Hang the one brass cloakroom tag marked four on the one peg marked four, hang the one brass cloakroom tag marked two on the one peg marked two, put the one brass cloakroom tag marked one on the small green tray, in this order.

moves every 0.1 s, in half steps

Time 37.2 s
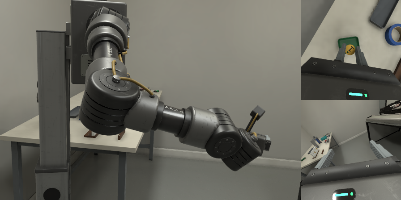C512 R574564461535511593592514464110e485531395 L347627723491585552598500518028e403529688

L493584525
L497562513
hold
L500504500
hold
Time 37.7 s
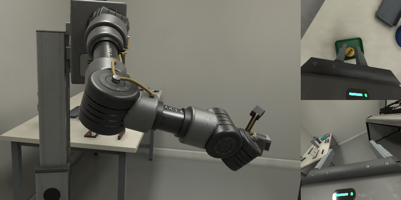C512 R574564461535511593592514464110e485531395 L346640726490585552598500518028e399539681

hold
hold
L500482500500500500520
L502460497500500500537
L506430492
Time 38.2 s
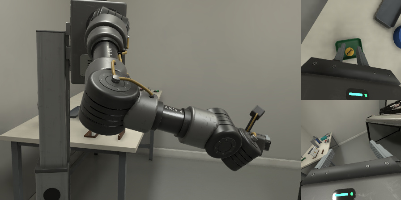C512 R574564461535511593592514464110e485531395 L346636726490585552598500518041e401535684

L513410487
L518406481
L521418473
L519442477
L515466484
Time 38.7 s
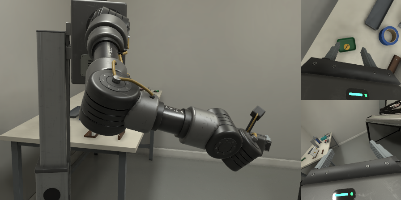C512 R574564461535511593592514464110e485531395 L351614721489584553598501519065e408519694

L506484492
hold
L500500500
hold
hold
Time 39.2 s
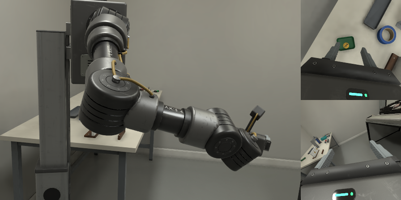C512 R574564461535511593592514464110e485531395 L352612720490585552598500518065e409517695

hold
hold
hold
hold
hold
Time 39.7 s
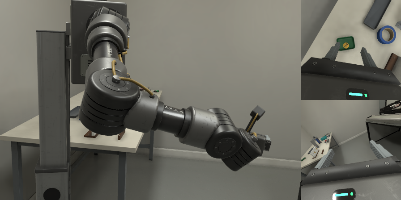C512 R574564461535511593592514464110e485531395 L352612720490585552598500518065e409517695

done
